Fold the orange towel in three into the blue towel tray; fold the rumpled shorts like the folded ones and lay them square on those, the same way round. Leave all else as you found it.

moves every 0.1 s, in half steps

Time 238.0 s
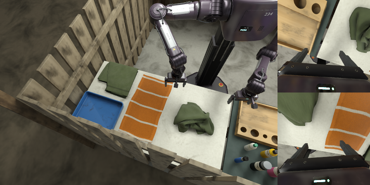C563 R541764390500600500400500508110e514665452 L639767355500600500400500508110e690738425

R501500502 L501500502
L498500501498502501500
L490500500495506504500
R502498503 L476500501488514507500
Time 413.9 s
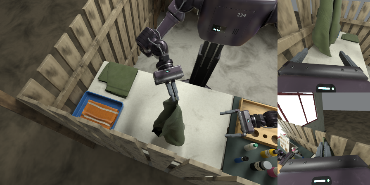C563 R524654313523531408403500475004e500693418 L592730310406534502502500600110e698695371

hold
hold
hold
hold
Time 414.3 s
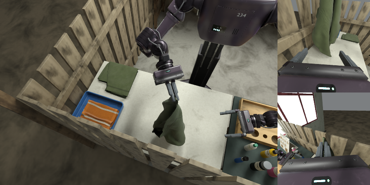C563 R524654313523531408403500475004e500693418 L592730310406534502502500600110e698695371

hold
hold
hold
hold
hold
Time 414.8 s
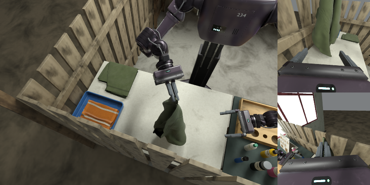C563 R524654313523531408403500475004e500693418 L592730310406534502502500600110e698695371

R499498506497498505500e493496508
R501496507494498512500e484490515
R501496507495496517500e476486519
R500494510495494517500
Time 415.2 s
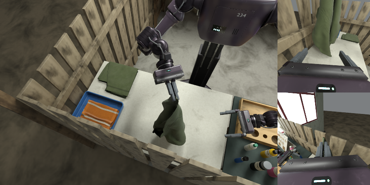C563 R524654313523531408404492474004e497691421 L592730310406534502502500600110e698695371

R500494510494494518500
R502496509493496521500
R502494509493494523500
R500494510493494523500
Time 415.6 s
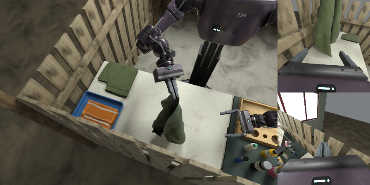C563 R524653315522530407408476470004e495690422 L592730310406534502502500600110e698695371

R499494511491494525500
R499494511491494525500
R500492513493494526500
R501494512492492529500
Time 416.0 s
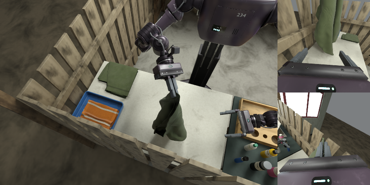C563 R524651317521529407415457468004e493689425 L592730310406534502502500600110e698695371

R501494512492492529500
R500494513491494527500
R500492513491494527500
R501492512492492529500
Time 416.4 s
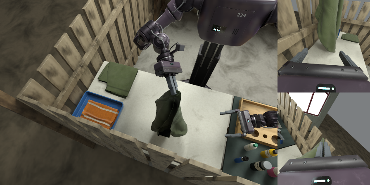C563 R524650319519528406429438467004e491688428 L592730310406534502502500600110e698695371

R500492510492492532500
R499494511491494530500
R500494513492494529500
R500492513492494529500
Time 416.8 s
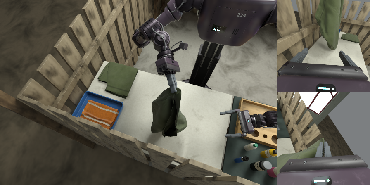C563 R524649321518527405447422468004e489686430 L592730310406534502502500600110e698695371

R501494512492494529500
R501494512492494529500
R501494512494494528500
R500494510493494526500
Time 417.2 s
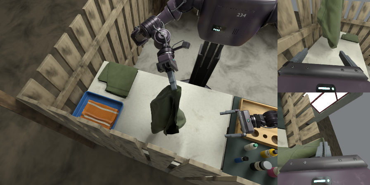C563 R524648322517526405467411470004e488684433 L592730310406534502502500600110e698695371

R500494510493494526500
R499494511494494525500
R500494510496496524500
R502494509495496522500
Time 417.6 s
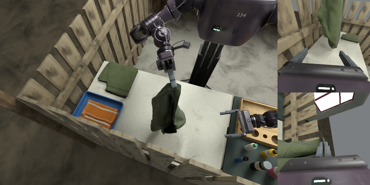C563 R523647324516525405486405473004e486683435 L592730310406534502502500600110e698695371

R502494509495496519500
R500496510496496518500
R500496510495496517500
R501496507496498514500
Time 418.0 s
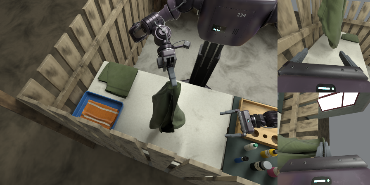C563 R523646325515524404500403476004e485682437 L592730310406534502502500600110e698695371

R501498504497498510500
hold
hold
hold
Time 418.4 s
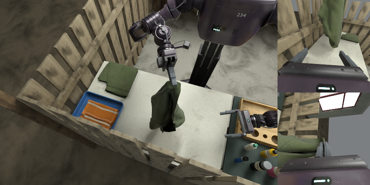C563 R523646326515524404504403476004e485681438 L592730310406534502502500600110e698695371

hold
hold
hold
hold
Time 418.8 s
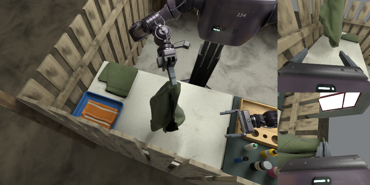C563 R523646326515524404504403476004e485681438 L592730310406534502502500600110e698695371

hold
hold
hold
hold
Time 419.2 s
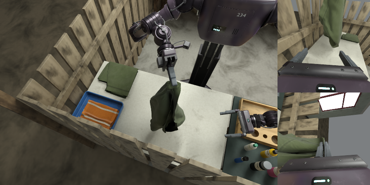C563 R523646326515524404504403476004e485681438 L592730310406534502502500600110e698695371

hold
hold
hold
hold
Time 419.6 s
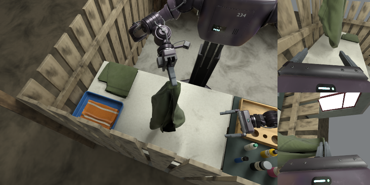C563 R523646326515524404504403476004e485681438 L592730310406534502502500600110e698695371

hold
hold
hold
hold
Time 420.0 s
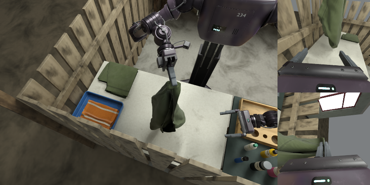C563 R523646326515524404504403476004e485681438 L592730310406534502502500600110e698695371

hold
hold
hold
hold
